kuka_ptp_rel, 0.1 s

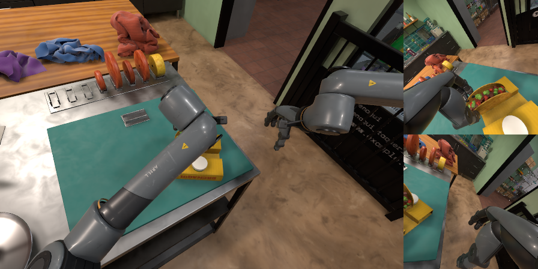R joints 122 87 -121 121 -107 59 -100, 510 -223 154, 0 1 -100, 95 -30 -1, 72, tips 17 2 123, 28 91 125, 6 91 124, -17 91 121. L joints 48 33 -41 109 38 -88 47, 595 27 134, -5 -3 -100, -96 28 4, 30, tips 17 -23 123, 25 -69 125, 6 -69 124, -14 -63 121. Torso joints 563. Base. Camera 218 181 636, 55 -30 -78, -33 -94 13

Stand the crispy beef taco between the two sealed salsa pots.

R: GRIP(72.7)
L: PTP_REL {A1 -0.03, A2 -0.01, A3 -0.34, A4 0.63, A5 -0.23, A6 -0.02, A7 -0.21}
L: GRIP(14.9)
